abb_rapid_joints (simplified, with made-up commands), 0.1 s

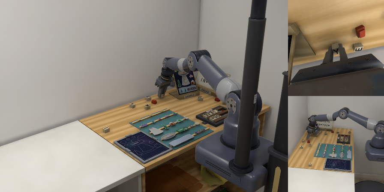R joints 17 82 21 7 60 -22, 778 -191 29, 31 2 -95, -4 100 1, 21. Torso joints 516. Base. Camera -676 1090 844, 72 -57 -39, -62 -78 -1
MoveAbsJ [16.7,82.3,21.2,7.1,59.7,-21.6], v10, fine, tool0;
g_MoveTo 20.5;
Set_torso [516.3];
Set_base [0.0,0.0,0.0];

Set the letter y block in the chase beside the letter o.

MoveAbsJ [17.7,75.1,29.2,7.6,60.5,-28.4], v400, fine, tool0;
g_MoveTo 16.0;
Set_base [0.0,0.2,0.0];
